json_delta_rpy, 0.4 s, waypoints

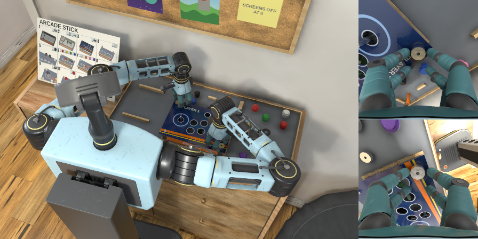R 340 -294 89, 0 0 -100, -89 45 0, 28, tips 18 -22 131, 19 22 132, -19 21 131, -19 -22 131. L 513 -99 89, 0 0 -100, 79 62 0, 27, tips 19 22 131, 19 -22 131, -19 -22 131, -19 22 131. Base. Camera -392 -354 1227, 57 17 -81, 26 -96 -1

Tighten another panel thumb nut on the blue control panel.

{"right": {"position": {"x": -18.2, "y": 0.1, "z": -0.4}, "rotation": {"roll": 0.0, "pitch": 0.0, "yaw": 58.9}, "grip": 0.15, "thumb": {"thumb_x": 0.0, "thumb_y": 6.0, "thumb_z": 0.0}, "index": {"index_x": 0.0, "index_y": -6.0, "index_z": 0.0}, "middle": {"middle_x": 0.0, "middle_y": -5.0, "middle_z": 0.0}, "ring": {"ring_x": 0.0, "ring_y": 5.0, "ring_z": 0.0}}, "left": {"position": {"x": 7.7, "y": 16.8, "z": 0.4}, "rotation": {"roll": -0.2, "pitch": -0.1, "yaw": 58.1}, "grip": 0.16, "thumb": {"thumb_x": 0.0, "thumb_y": -5.0, "thumb_z": 0.0}, "index": {"index_x": 0.0, "index_y": 6.0, "index_z": 0.0}, "middle": {"middle_x": 0.0, "middle_y": 5.0, "middle_z": 0.0}, "ring": {"ring_x": 0.0, "ring_y": -5.0, "ring_z": 0.0}}, "base": {"forward": 0.0, "left": -0.1, "turn_left": 0.0}}
